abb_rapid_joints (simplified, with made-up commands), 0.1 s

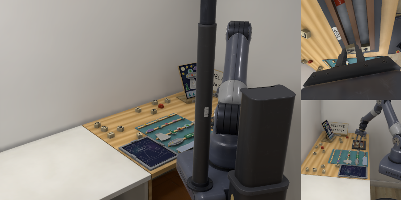R joints 27 51 80 21 50 -158, 535 -171 64, 14 24 -96, -87 -44 -23, 28. Torso joints 516. Base. Camera -1013 522 844, 90 -19 -39, -21 -98 -1
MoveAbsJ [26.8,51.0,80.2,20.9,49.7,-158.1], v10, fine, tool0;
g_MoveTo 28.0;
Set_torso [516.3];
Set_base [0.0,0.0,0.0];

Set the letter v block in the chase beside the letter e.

MoveAbsJ [26.7,51.5,80.3,21.1,49.2,-158.3], v20, fine, tool0;
g_MoveTo 20.0;
Set_base [0.0,-0.1,0.0];
